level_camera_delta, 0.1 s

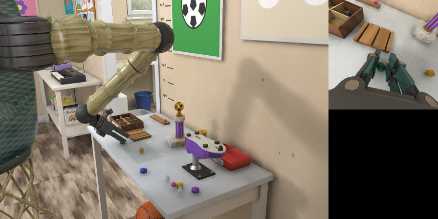R -224 546 1349, 61 67 43, 57 0 -82, 24. Base. Camera 1344, -1 29 96, 100 3 0

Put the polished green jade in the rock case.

R500495500500500500476 B500500500
